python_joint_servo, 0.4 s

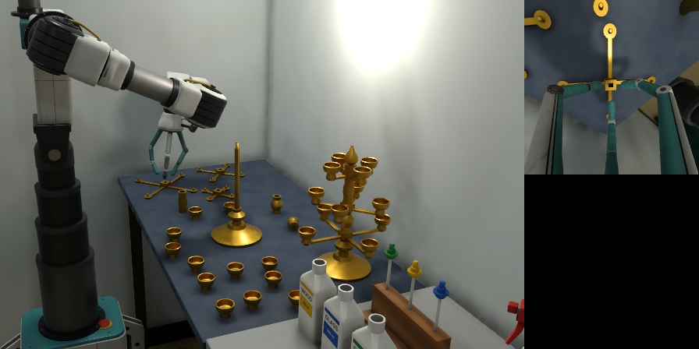R joints 66 1 -89 84 -107 92 66, 337 164 48, -16 -5 -99, -94 -29 17, 42, tips 0 -28 199, 24 14 199, -24 14 199. Torso joints 372. Base. Camera -6 -1597 719, 34 87 -35, 93 -35 2
arm.servo_j([1.149, 0.021, -1.555, 1.465, -1.864, 1.600, 1.153])
arm.gripper.move(0.042)
arm.move_thumb(0.000, -0.028, 0.199)
arm.move_index(0.024, 0.014, 0.199)
arm.move_middle(-0.024, 0.014, 0.199)
torso.move(0.372)
base.move(0.000, 0.000, 0.000)

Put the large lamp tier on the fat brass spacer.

arm.servo_j([1.130, 0.023, -1.570, 1.449, -1.882, 1.576, 1.142])
arm.gripper.move(0.043)
arm.move_thumb(0.000, -0.027, 0.199)
